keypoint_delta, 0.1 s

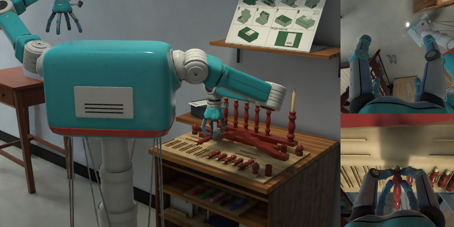R 178 663 1820, 0 100 0, 6 0 -100, 25, tips 0 -18 122, 19 0 123, 0 20 122, -20 0 122. L -463 242 2003, 0 100 0, 99 0 -11, 126, tips 0 73 123, 73 0 123, 0 -73 123, -73 0 123. Base. Camera 746, 0 30 95, 100 1 0

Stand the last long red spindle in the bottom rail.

R503497499503500488501501519t500508496i486500494m500490496r512500495 L500500500 B500500500
